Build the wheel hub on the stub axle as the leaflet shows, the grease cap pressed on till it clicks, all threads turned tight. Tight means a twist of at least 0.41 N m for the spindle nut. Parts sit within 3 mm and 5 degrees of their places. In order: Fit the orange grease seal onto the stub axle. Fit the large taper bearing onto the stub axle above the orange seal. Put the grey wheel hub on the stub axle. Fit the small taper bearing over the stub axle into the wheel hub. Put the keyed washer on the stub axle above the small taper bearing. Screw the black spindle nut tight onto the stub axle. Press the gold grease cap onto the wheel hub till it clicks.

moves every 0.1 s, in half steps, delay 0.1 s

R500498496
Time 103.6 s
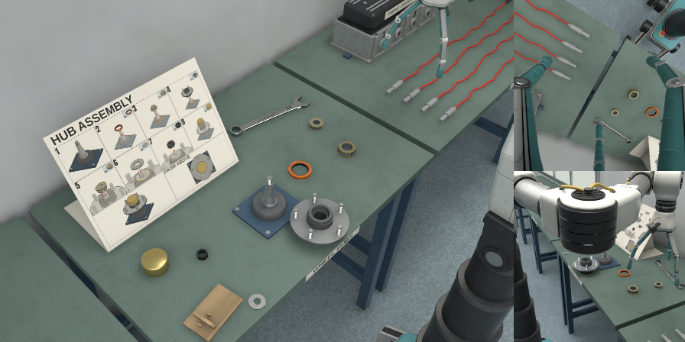C545 R607697551500600500428500431175t500404700i583548700m417548700e695628524

B500504500
B499513500
B499527500
B498540499
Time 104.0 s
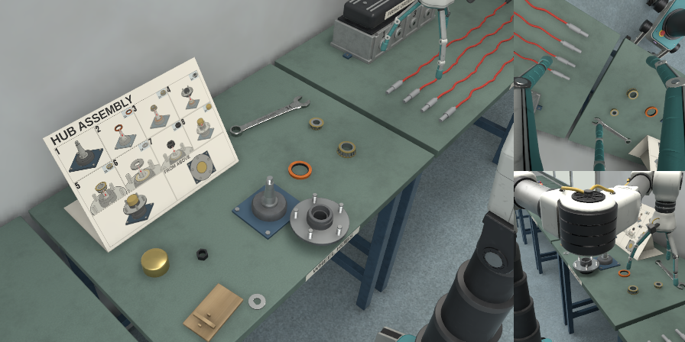C545 R605698549499600499428499431175t500404700i583548700m417548700e691628521

B497552499
B497560499
B497565499
R498496496 B497566499
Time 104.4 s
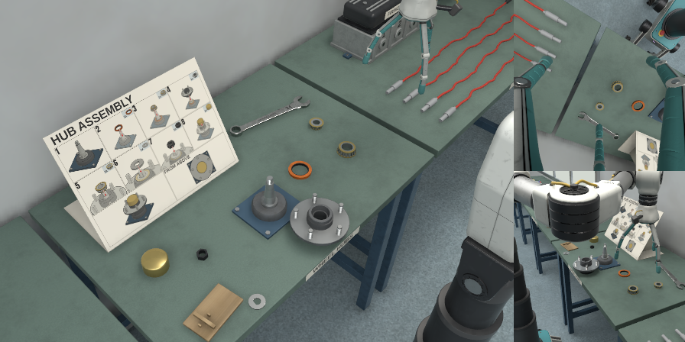C545 R588696530500600500428500431175t500404700i583548700m417548700e674628504

B496564499
B497560499
B497553499
B498544500
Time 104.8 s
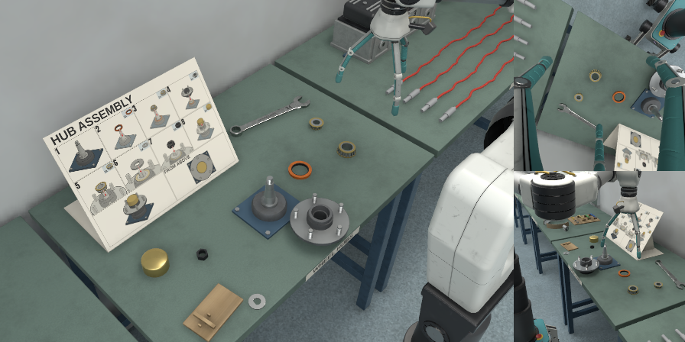C545 R570696511500600500427500431175t500404700i583548700m417548700e658628484

B498532500
B499519500
hold
hold
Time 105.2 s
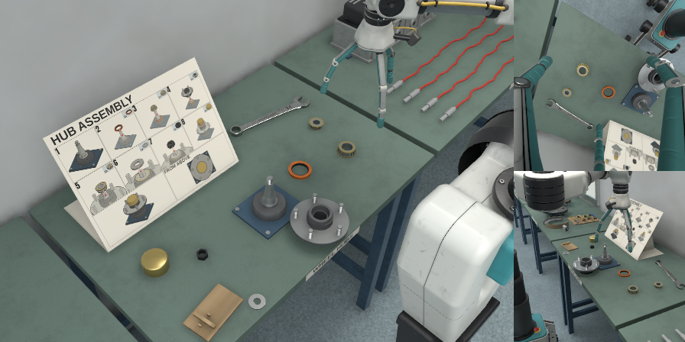C545 R564696504500600500427500431175t500404700i583548700m417548700e653628477

hold
hold
hold
hold
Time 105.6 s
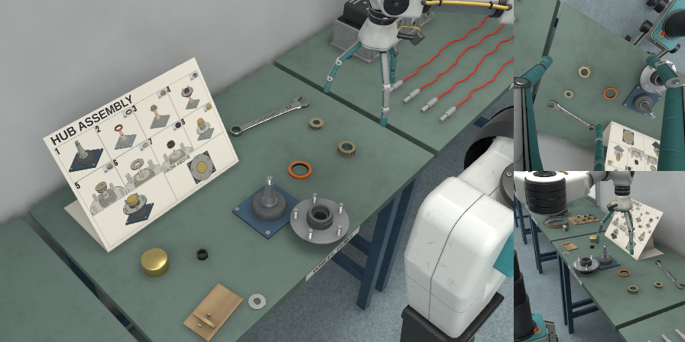C545 R566697506500600499427499431175t500404700i583548700m417548700e653628478

hold
hold
hold
hold
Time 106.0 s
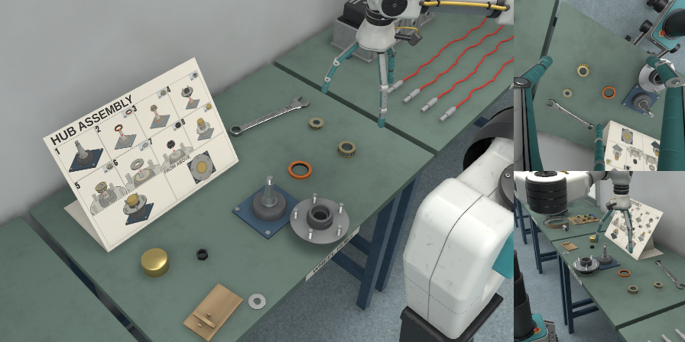C545 R564697505500600500427500431175t500404700i583548700m417548700e652628478

R494506497t500501500i499499500m501499500
R485516496t500507500i494497500m506497500
R467536496t500512500i490494500m510494500
R449556496t500511500i490495500m510495500
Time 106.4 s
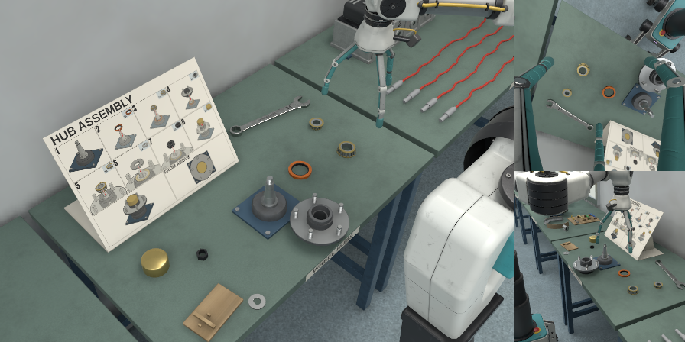C545 R563699505500600500427500431163t500412700i576544700m424544700e650629479

R429580496t500511500i491495500m509495500
R415598495t500511500i491495500m509495500
R407612496t500511500i491494500m509494500
R403620495t500511500i491494500m509494500
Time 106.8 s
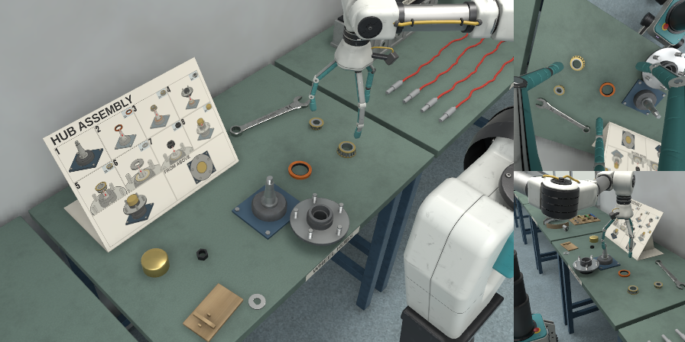C545 R551714505500600499427500431134t500427700i564537700m436537700e639636483

R407622494t500511500i491494500m509494500
R415620493t500511500i490495500m510495500e416558507
R427610494t500511500i490495500m510495500
R441600496t500511500i490495500m510495500
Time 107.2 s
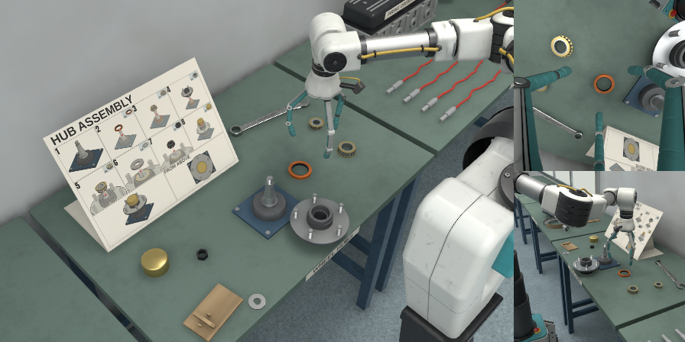C545 R536733505501600499427500431105t500442700i551530700m449530700e624646484

R457586497t500511500i490494500m510494500
R473570497t500505500i490494500m510494500
R484550498t500513498i484491498m516491498
R494534497t500502500i499499500m501499500
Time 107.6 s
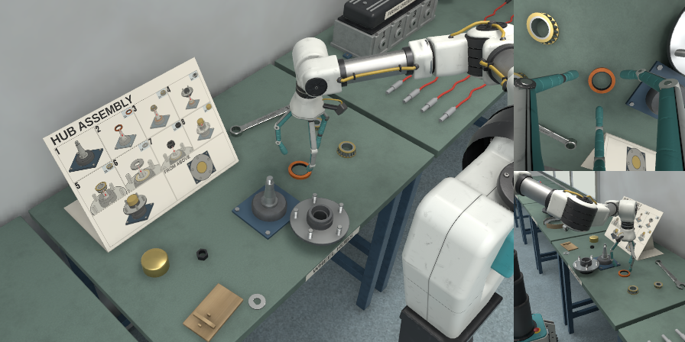C545 R530747504500600499427500431068t500458699i534520699m466520699e617652483

Rt500507499i493496499m507496499
R500506496t500497501i504502501m496502501
hold
hold
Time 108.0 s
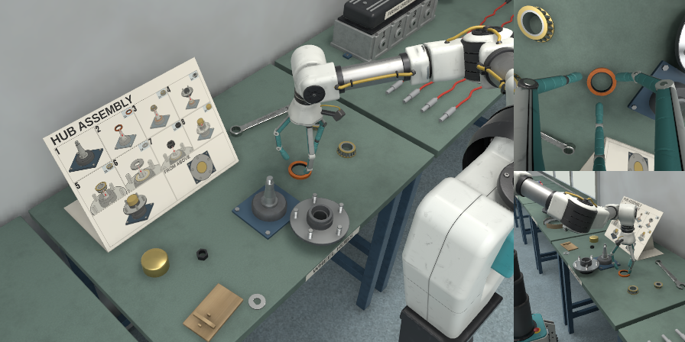C545 R530748505500600500427500431073t500456700i537521700m463521700e617654483

Ri502501500m498501500
hold
hold
hold
R499494494
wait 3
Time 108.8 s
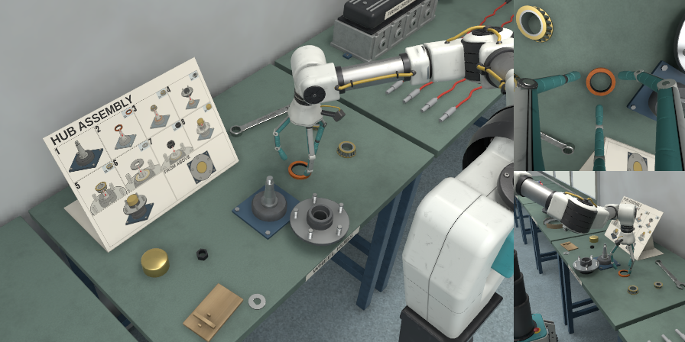C545 R530748504500600500427500431076t500455700i538522700m462522700e617654483

hold
R500506496
R500514496
R500526496
R500532496
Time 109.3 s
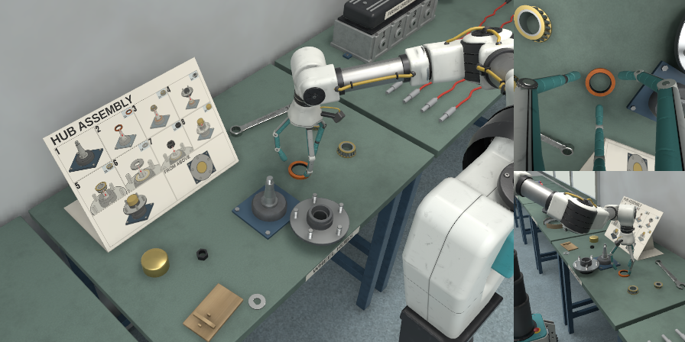C545 R530750504500600500427500431076t500455700i538522700m462522700e617654483

R498528496
R500520498502500500500
R500510498
hold
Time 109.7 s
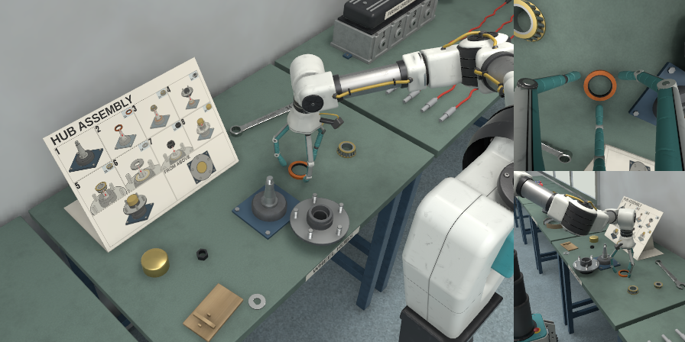C545 R530754504500600500427500431076t500455700i538522700m462522700e616656482

R500500496
hold
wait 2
Rt500503500i497499500m503499500
Rt500505500i495497500m505497500
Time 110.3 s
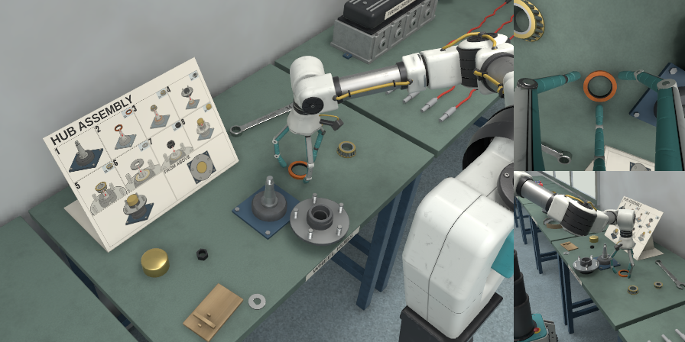C545 R530755504500600500427500431073t500457700i537522700m463522700e616657482

Rt500505500
Rt500505500i496497500m504497500
Rt500505500i495497500m505497500
Rt500506500i495497500m505497500
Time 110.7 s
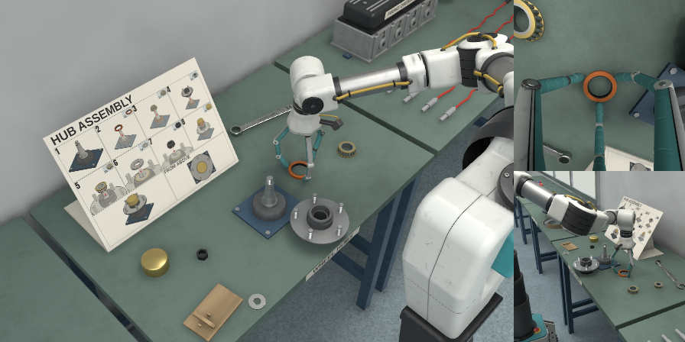C545 R530755504500600500427500431060t500464700i531518700m469518700e616657482

Rt500506500i495497500m505497500
Rt500507498i492495498m508495498
Rt500521494i473485491m527485491
Rt500534489i456475482m544475482
R502500498t500532489i458476482m542476482
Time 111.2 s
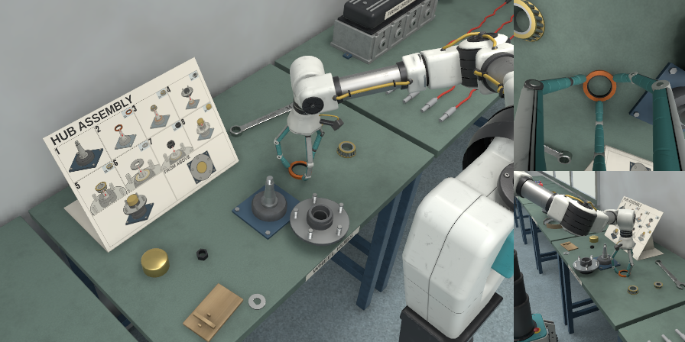C545 R530754504500600500427500431047t500471698i527515698m474515698e616656482

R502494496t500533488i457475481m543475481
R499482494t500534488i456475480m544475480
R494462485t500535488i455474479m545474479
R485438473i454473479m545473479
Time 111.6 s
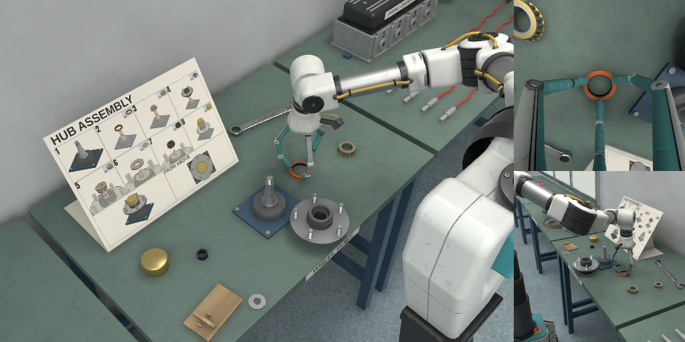C545 R530753504500600500427500431047t500472698i527516699m474516698e616656482

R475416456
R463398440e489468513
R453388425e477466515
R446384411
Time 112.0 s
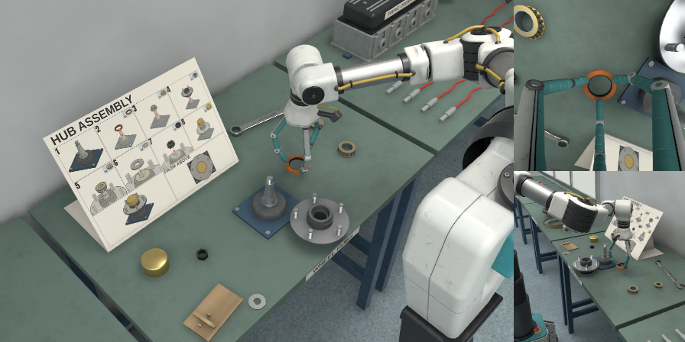C545 R526740497500600501427500431026t500480695i517510696m484510696e615651484

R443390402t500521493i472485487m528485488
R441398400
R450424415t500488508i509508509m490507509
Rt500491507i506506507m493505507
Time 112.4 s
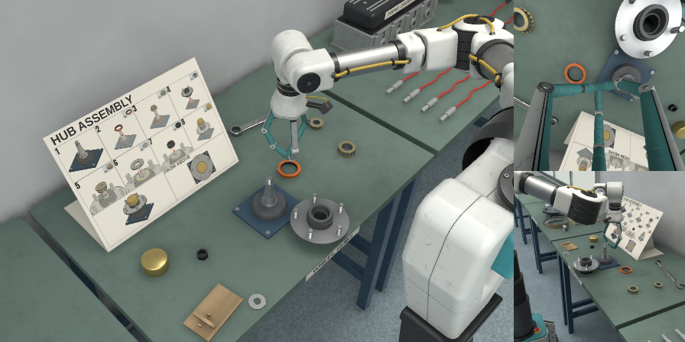C545 R517723482500600501427500431000t500493694i504500693m497501693e607648486

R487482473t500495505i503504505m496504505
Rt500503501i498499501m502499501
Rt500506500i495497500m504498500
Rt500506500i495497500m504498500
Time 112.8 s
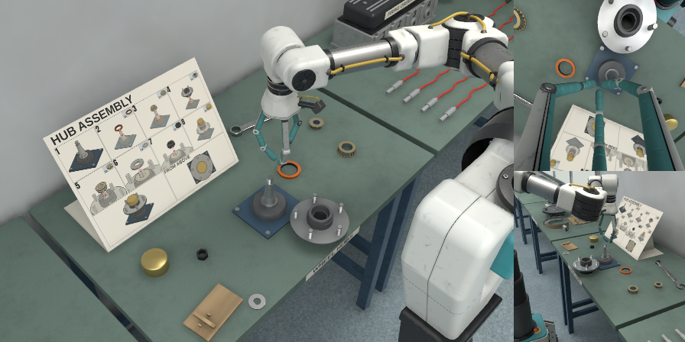C545 R514720478500600500427500431007t500488700i508504700m493504699e605648486

Rt500501500i502501500m498501500
R502502504t500493500i508505500m492505500
R506508513t500487500i513508500m488507500
R512522533t500484500i515509500m485508500
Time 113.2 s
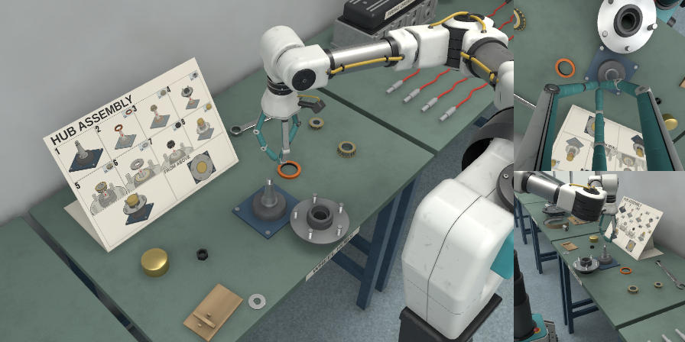C545 R514720478500600500427500431013t500486700i511506700m489506699e605648486

R520538556t500484500i515509500m485509500
R527558580t500484500i515509500m485509500
R535574597t500484500i515508500m485509500
R533582597t500488500i510506500
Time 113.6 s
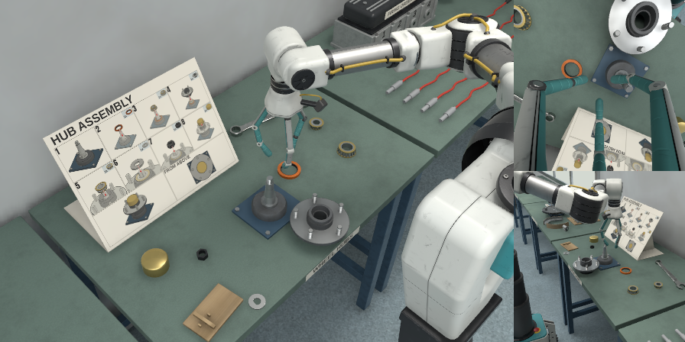C545 R517727488500600500427500431058t500464700i531518700m470518700e609650485

R530584587
R523578566m498501500
R517570546
R511556525
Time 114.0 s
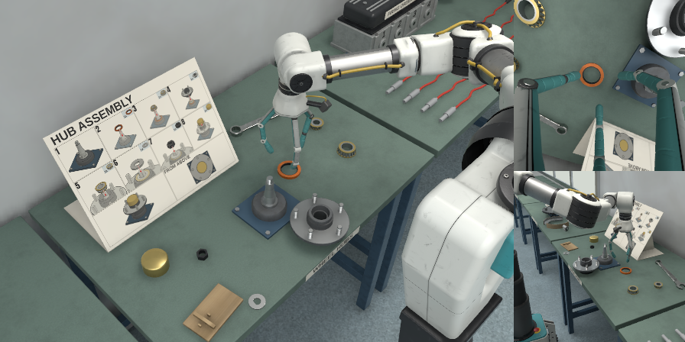C545 R522740501500600500427500431076t500455700i538522700m462522700e610653484

R505540511
R500524502
hold
hold
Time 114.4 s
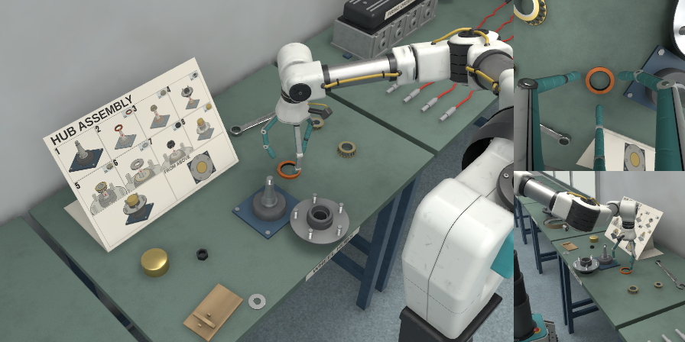C545 R523747504500600500427500431076t500455700i538522700m462522700e610655483

R500498498
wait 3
R500506496
R500516496
R500528496
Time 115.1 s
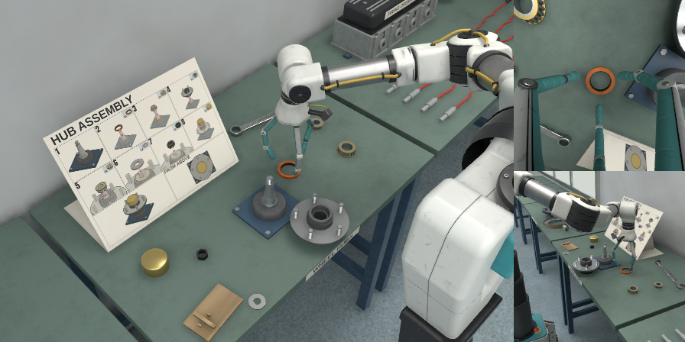C545 R523748504500600500427500431076t500455700i538522700m462522700e610656483

R500536496
R502532498
R502524498
R502512498
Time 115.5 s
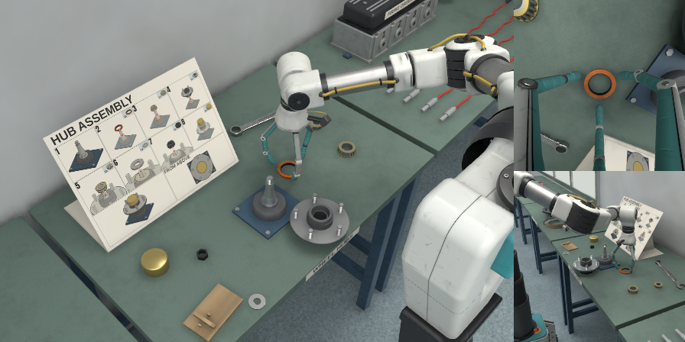C545 R523753504500600500427500431076t500455700i538522700m462522700e609658482

hold
hold
hold
hold
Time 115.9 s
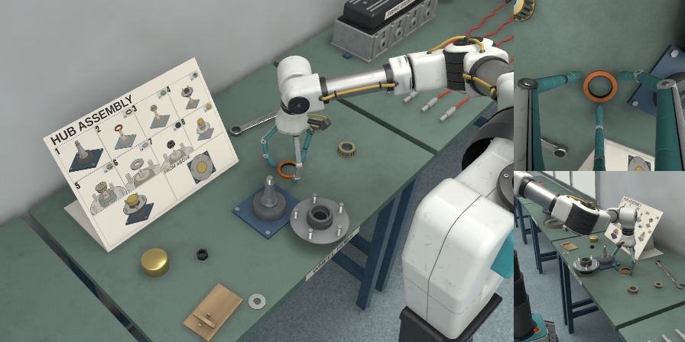C545 R523755504500600500427500431075t500456700i537522700m462522700e609659482

hold
Rt500503500i497498500m502499500
Rt500505500i496497500m504497500
Rt500505500i495497500m504497500
Rt500506500i495497500m504497500
Rt500506500i495497500m505498500
Rt500506500i495497500m505498500
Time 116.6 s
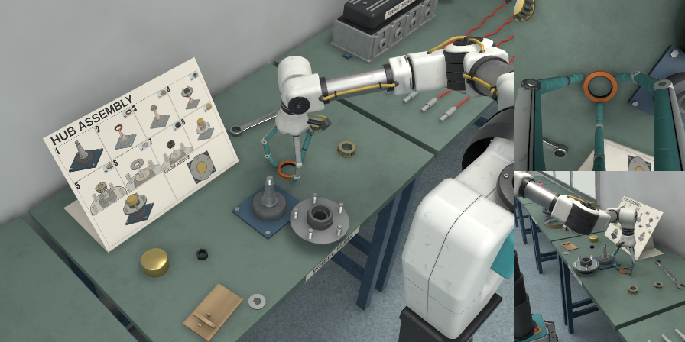C545 R523755504500600500427500431062t500463700i532518700m467519700e609659482

Rt500506500i499500500m501500500
Rt500507498i491495498m509495498
Rt500521494i472484491m528484492
Rt500534488i455474481m545474482
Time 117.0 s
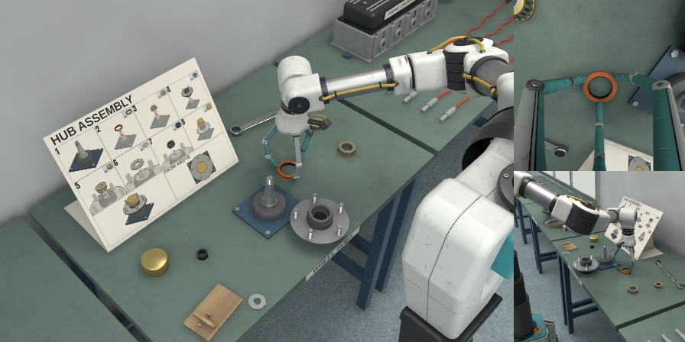C545 R523755504500600500427500431055t500469699i530517700m469518699e609659482

R500496496t500537487i451472478m549472479
R500494498t500532488i456475480m543476481e500490504
R500484498t500533488i455474479m545475480
R500462496500500500500
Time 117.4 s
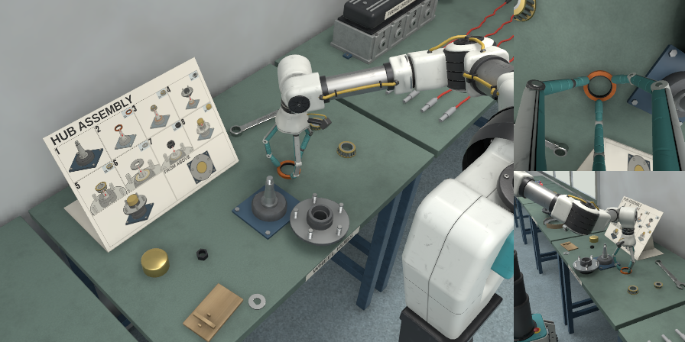C545 R523754504500600500427500431047t500473697i527516699m472515699e609658482

R497438492
R494414479
R486398463
R475388438
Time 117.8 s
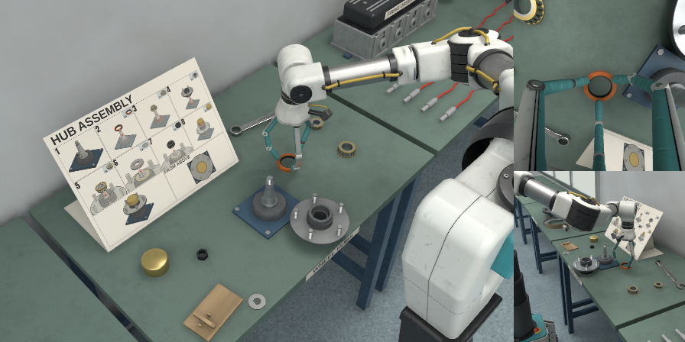C545 R522743502500600500427500431047t500473697i527516699m472515699e611653484

R469388417
R461394400
R457408388
R458428390e460486504
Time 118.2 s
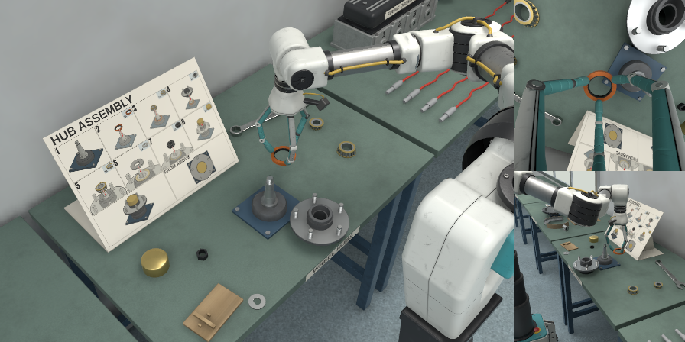C545 R515724486500600501427500431047t500473697i526516699m472515699e608649485

R460448396e460490502
R466474413
R474496428
R483510454
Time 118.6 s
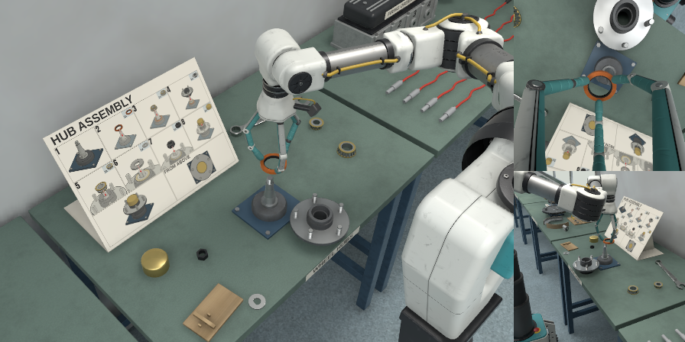C545 R510720473500600501427500431047t500473697i526516699m472515699e601649485

R491516473498500500500
R497512488
hold
hold
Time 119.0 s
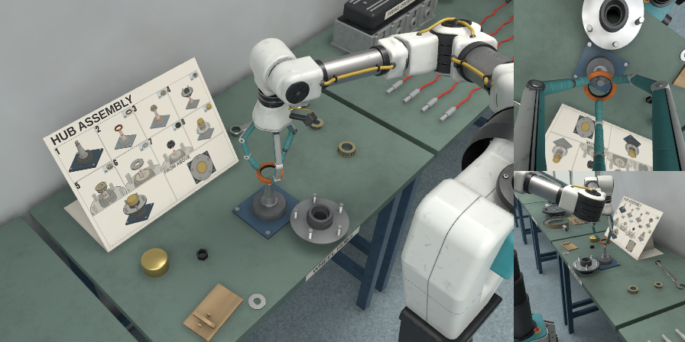C545 R509723470500600500427500431047t500473697i526516699m472515699e600650485

hold
R500498496
hold
R502500496
R501506494502500502500
R501518494
R502534496
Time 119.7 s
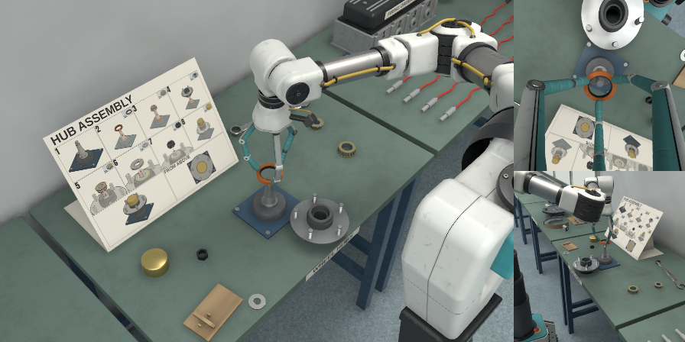C545 R509723470499600500427499431047t500473697i526516699m472515699e600651484

R502552498
R500570498
R500578498
R500578496
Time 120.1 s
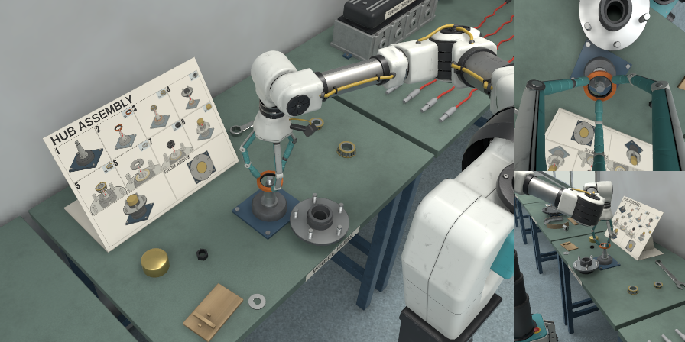C545 R509734470499600500427500431047t500473697i526516699m472515699e600656483

R500568496
R500554498
R502542498
R502530498
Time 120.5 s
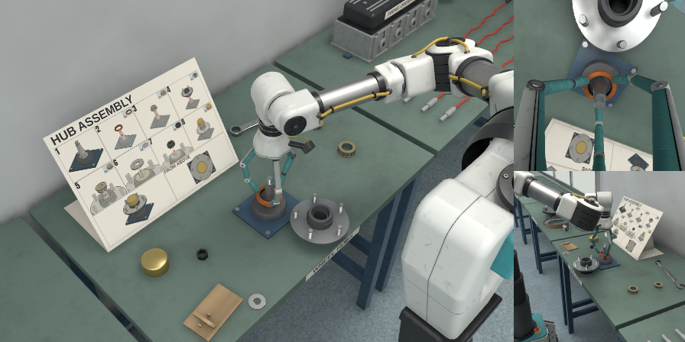C545 R509743470499600500427500431047t500473697i526516699m472515699e600660481

R500524496
R500520496
R500524496
R500528498
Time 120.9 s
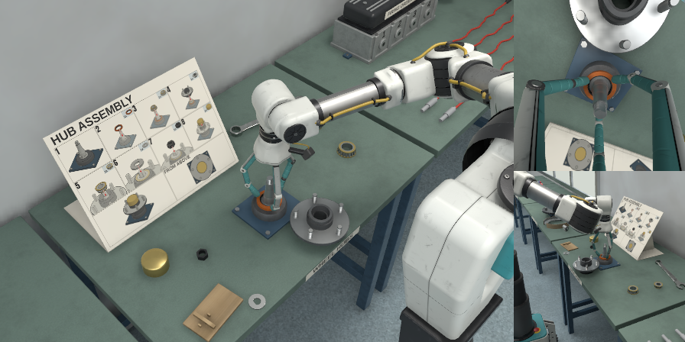C545 R509747470499600501427499431047t500473697i527516699m472515699e600661480

R500526498
R502526498
hold
hold
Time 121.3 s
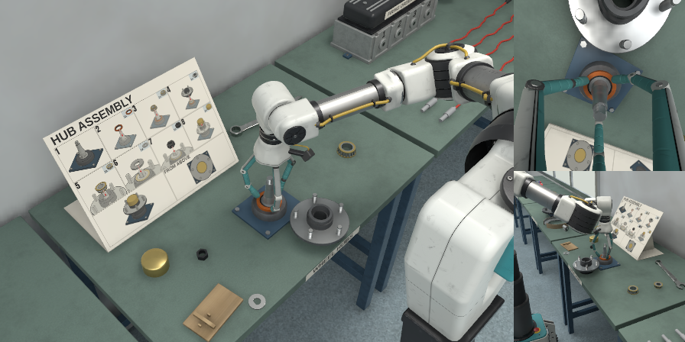C545 R509747470498600500427499431047t500473697i527516698m472515698e600662480

R502522498
R502514498
R502508498
R502504498502500500500
R502502498
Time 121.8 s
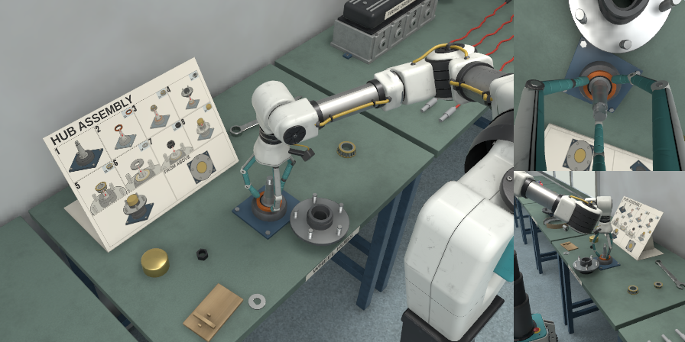C545 R509747470499600500427499431047t500473697i527516698m472515699e600661480

hold
hold
hold
R500500498t500529490i459476483m541478483
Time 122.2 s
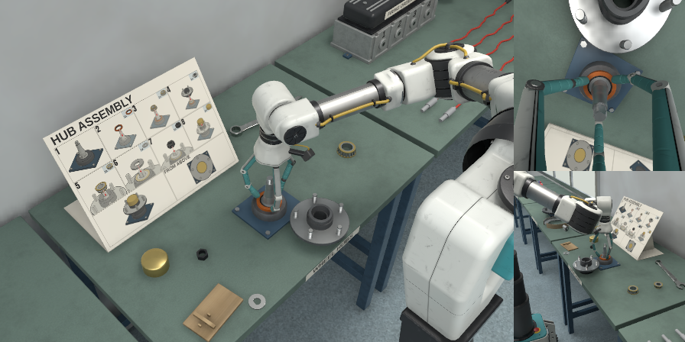C545 R509747470498600500428499431047t500473697i526516698m472515699e600661480

R500496498t500513497i478487493m523488493
R500492498t500494501i500499500m502501499
R502482498t500487502i508504501m494505501
R502462498t500485502i510506501m492506501
R502442498500500500500t500492501
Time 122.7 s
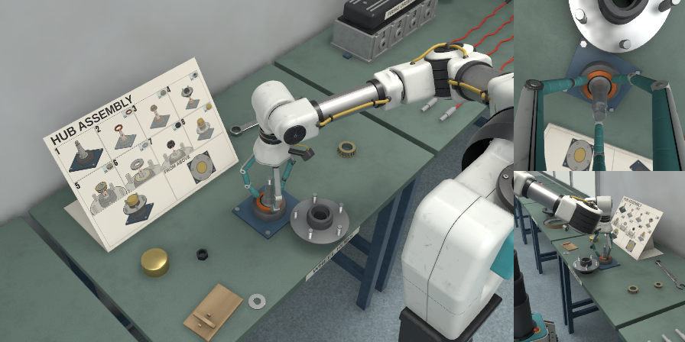C545 R509746470499600501427500431059t500463699i531517699m469518699e600661481

R500428496t500499500i502502500m498502500e504464516
R502424498t500501500
R511430507i499499500m501500500
R524442519
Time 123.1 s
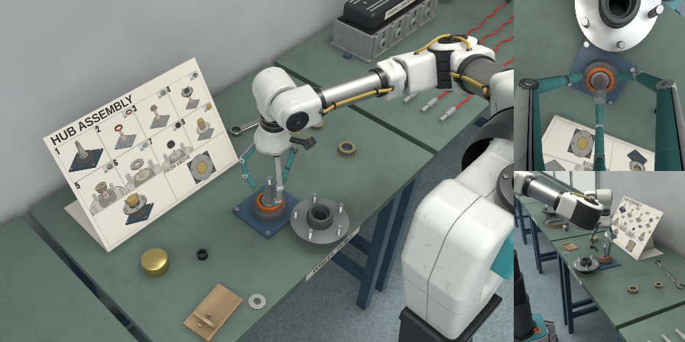C545 R509735470498600501427499431069t500459699i535521699m465521699e601655483

R547458541500500498500
R567474563
R586488583
R599496596
